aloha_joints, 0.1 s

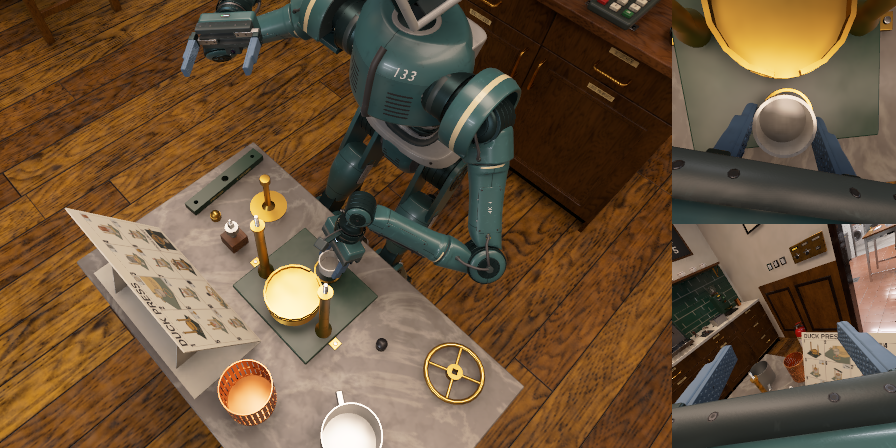R joints 49 45 -5 141 -117 71 39, 418 -150 507, 78 62 -7, 60 -78 -20, 110. L joints 24 35 -48 126 -150 97 41, 380 131 60, 31 -8 -95, -30 -95 -1, 57. Torso joints 402. Base. Camera 782 502 1178, -38 -34 -86, -72 70 4
[0.411, 0.609, -0.835, 2.191, -2.614, 1.686, 0.716, 0.52, 0.851, 0.780, -0.085, 2.460, -2.037, 1.239, 0.686, 1.00, 0.402, 0.000, 0.000, 0.000]

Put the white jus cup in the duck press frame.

[0.440, 0.601, -0.869, 2.174, -2.603, 1.671, 0.731, 0.47, 0.852, 0.780, -0.085, 2.460, -2.036, 1.239, 0.686, 1.00, 0.401, 0.000, 0.000, 0.000]
